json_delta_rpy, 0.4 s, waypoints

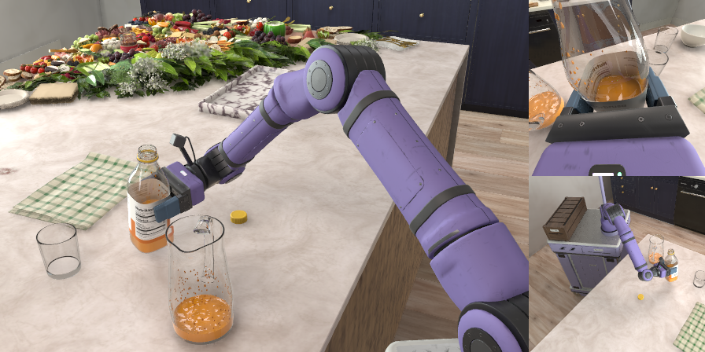R 772 -572 155, 79 59 -13, 61 -78 16, 73. Camera 570 497 792, -3 -88 -48, -100 4 -2

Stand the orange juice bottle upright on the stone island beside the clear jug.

{"arm": {"position": {"x": -1.9, "y": -26.5, "z": -35.9}, "rotation": {"roll": 6.7, "pitch": 5.6, "yaw": -1.9}, "grip": 0.75}}
